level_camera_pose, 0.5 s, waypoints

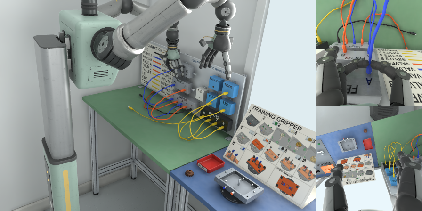R 261 369 1163, 0 100 0, -48 0 88, 126, tips 0 -75 145, 23 74 147, 0 74 147, -23 74 147. L 119 582 1753, 6 100 5, -59 -1 81, 2, tips 0 12 128, 23 -78 145, 0 -8 131, -23 -77 146. Base. Camera 1707, 3 42 91, 100 -6 0
R565592541500600500452500588126t500500500i500500500m500500500r500500500 L530646688506600505441499581002t500500500i500500500m500500500r500500500 B500500500

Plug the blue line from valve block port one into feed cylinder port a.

R566593541500600500452500588126 L532646690507600505441500581000t500485490m500526480 B501500500
